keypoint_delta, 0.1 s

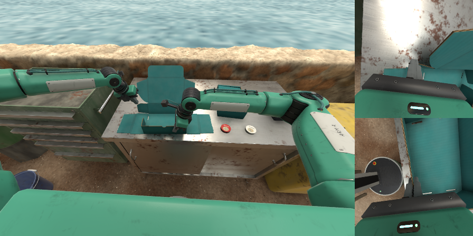R -12 492 354, -31 95 1, 0 -1 100, 2. L -245 466 534, 22 93 30, 98 -21 -6, 0. Base. Head 3 49. Camera 1438, 0 75 66, 100 0 0

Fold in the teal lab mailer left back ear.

R500507501500500503500500494 L516521505495496515495495516
